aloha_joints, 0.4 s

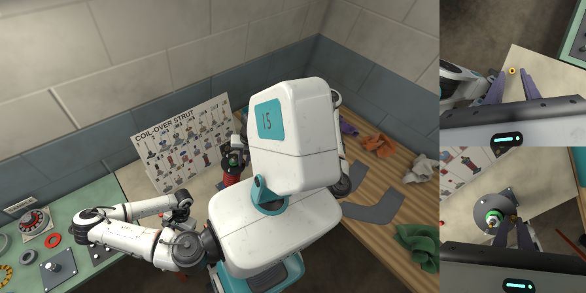R joints 109 34 -96 122 -74 86 113, 340 -101 1024, 0 0 -100, -45 -89 0, 19. L joints 84 54 -119 138 -103 91 -143, 193 285 841, -27 33 -90, 77 64 0, 38. Torso joints 389. Base. Camera -102 238 1856, 54 -27 -80, -42 -91 2
[1.467, 0.940, -2.080, 2.405, -1.797, 1.581, -2.493, 0.30, 1.900, 0.595, -1.671, 2.128, -1.290, 1.502, 1.979, 0.15, 0.389, 0.000, 0.000, 0.000]

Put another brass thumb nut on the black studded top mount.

[1.467, 0.942, -2.081, 2.403, -1.797, 1.580, -2.497, 0.30, 1.899, 0.594, -1.671, 2.124, -1.290, 1.503, 1.974, 0.26, 0.389, 0.000, 0.000, 0.000]
